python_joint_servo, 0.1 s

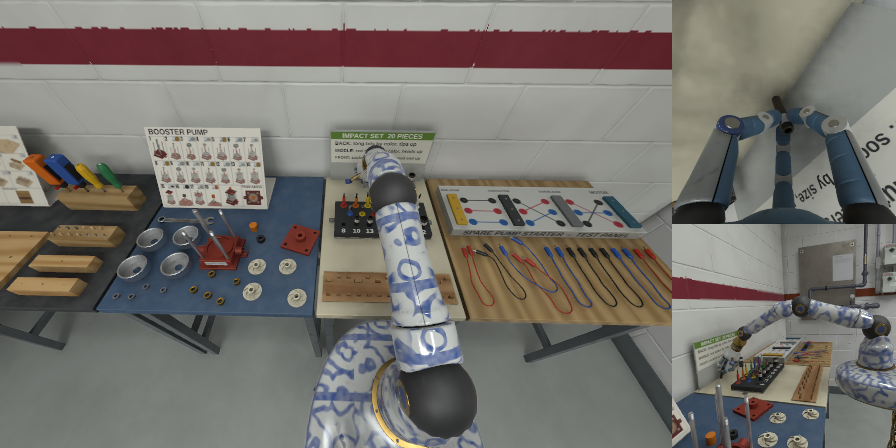R joints -11 65 -14 54 23 26 -13, 827 59 53, 59 5 -81, 80 6 59, 10, tips 0 -12 145, 12 6 146, -12 6 146. Torso joints 538. Base. Camera 16 153 727, 63 2 -78, 3 -100 0
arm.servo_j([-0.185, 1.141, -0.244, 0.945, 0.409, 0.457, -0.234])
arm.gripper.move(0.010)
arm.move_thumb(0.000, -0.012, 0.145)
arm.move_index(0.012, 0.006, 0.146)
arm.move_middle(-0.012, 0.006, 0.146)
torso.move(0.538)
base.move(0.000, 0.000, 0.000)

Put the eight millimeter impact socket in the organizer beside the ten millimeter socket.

arm.gripper.move(0.000)
arm.move_thumb(0.000, -0.005, 0.142)
arm.move_index(-0.001, 0.001, 0.139)
arm.move_middle(0.001, 0.000, 0.139)
